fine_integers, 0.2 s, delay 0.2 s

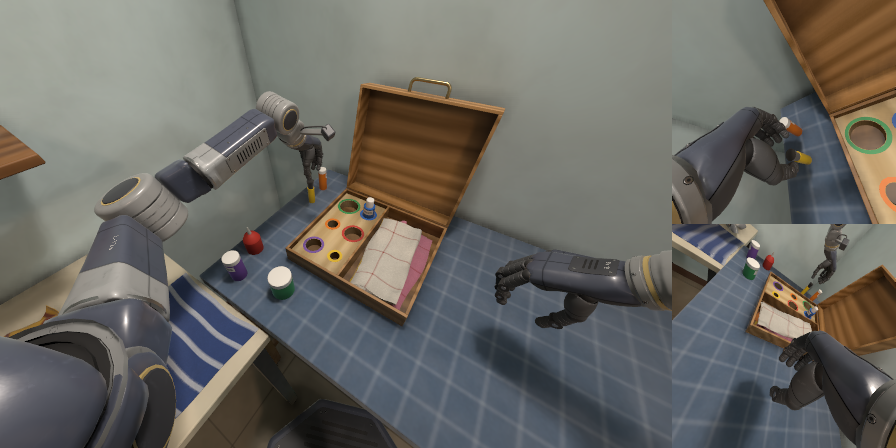R 337 -247 163, -1 0 -100, 57 82 0, 41, tips 15 19 124, 21 75 125, 4 75 125, -13 75 122, -27 78 109. L 697 204 129, -1 0 -100, -99 13 1, 41, tips 15 -19 125, 21 -75 125, 4 -75 125, -13 -75 122, -28 -77 109. Base. Head 11 46. Camera 112 16 533, 68 14 -72, 20 -98 0
33703,-24662,16317,-9444,-29912,26,4111,1453,1874,12423,2105,7491,12519,402,7479,12541,-1270,7530,12176,-2746,7757,10927,69692,20442,12931,20650,-23592,-35,4070,1516,-1895,12455,2097,-7471,12543,372,-7457,12536,-1253,-7528,12199,-2759,-7679,10929,0,0,0,1990,8004

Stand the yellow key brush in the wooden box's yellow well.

33677,-24682,16303,-9444,-29912,25,4130,1466,1874,12424,2101,7497,12516,405,7485,12537,-1267,7535,12172,-2740,7750,10925,70632,21715,10655,21105,-23280,19,4120,1520,-1808,12454,2126,-7403,12545,366,-7533,12543,-1258,-7582,12195,-2736,-7740,10930,-1,15,6,1994,8003
